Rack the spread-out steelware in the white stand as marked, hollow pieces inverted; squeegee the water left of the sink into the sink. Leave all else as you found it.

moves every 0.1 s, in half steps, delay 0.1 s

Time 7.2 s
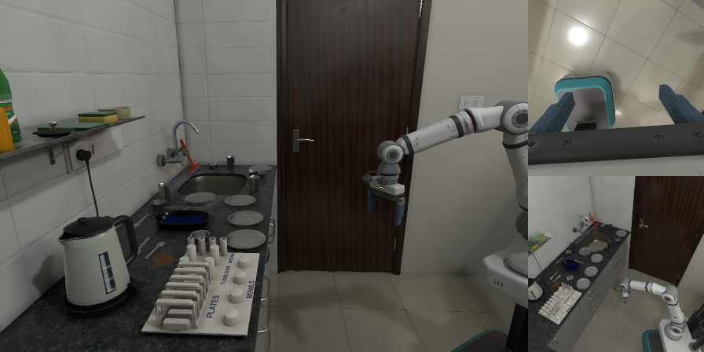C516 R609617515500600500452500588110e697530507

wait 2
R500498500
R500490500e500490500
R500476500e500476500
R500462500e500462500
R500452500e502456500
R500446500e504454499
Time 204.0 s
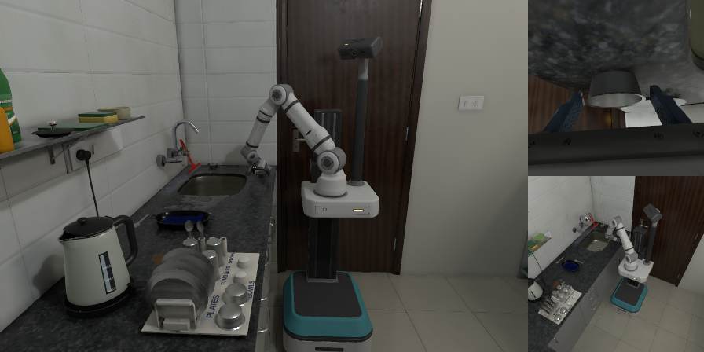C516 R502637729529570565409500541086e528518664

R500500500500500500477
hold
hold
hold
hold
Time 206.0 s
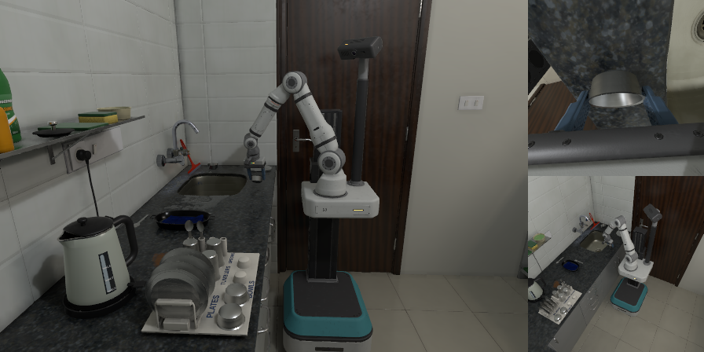C516 R495632678510598517403506526066e545502645

R480496359449488512500
R482500360446488513500
R484506368444488514500
R486512382446488513500
R488516408453490509500
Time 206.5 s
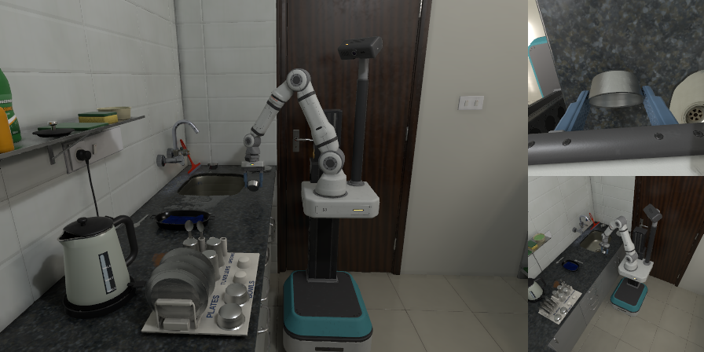C516 R491632642499596472401503512066e544502642

R491516438463492507500
R496516466477496506500
R498516484486498503500
R500514492
R500512498
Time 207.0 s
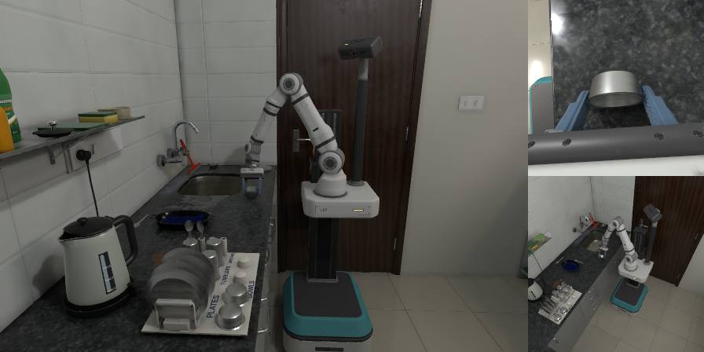C516 R489636630497586450400500507066e537506645

hold
hold
hold
R500500500500500500513
hold
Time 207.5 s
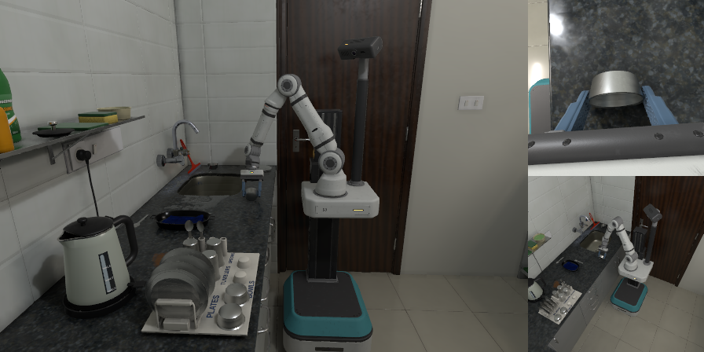C516 R489637630497586449400500507066e536507645

hold
hold
hold
hold
R500500498504500501500
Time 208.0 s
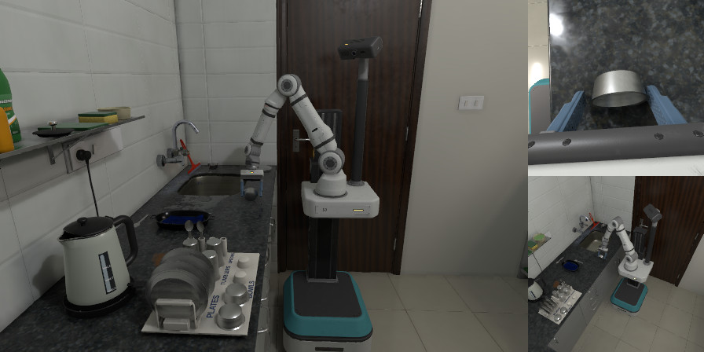C516 R489637630497586449400500507079e536507645

R500500498513500501500
R502502500526500498500
R502502500540500496500
R500500500549500496500
R498498499549500496500
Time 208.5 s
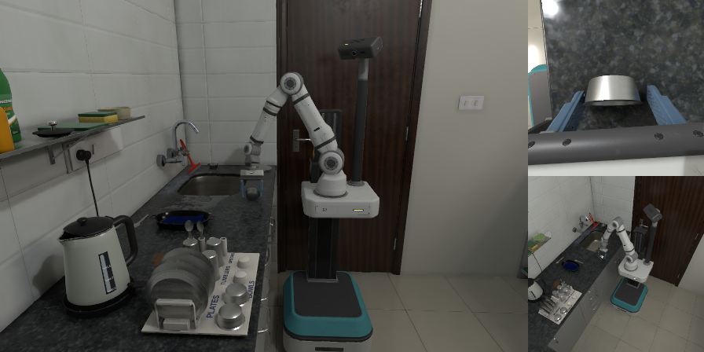C516 R489638630498595470400500507079e540503636

R498500499545500497500
R498500500543500498500
R500500500545500497500
R500498500547500497500
R498498500550502496500
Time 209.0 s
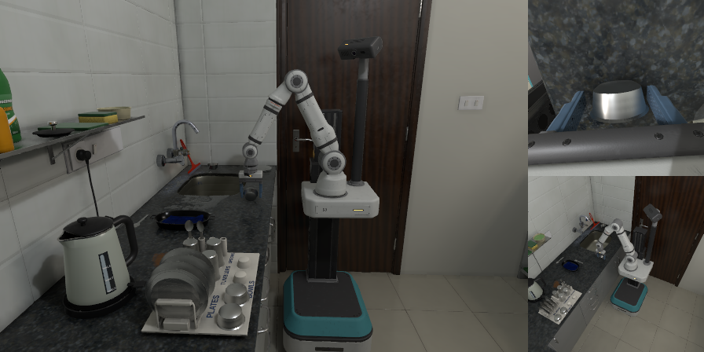C516 R489638629501599512400500506079e541503625

R499496502557502496500
R499496502561500497500
R498494500561500497500
R498494499557500496500
R498494499553500497500
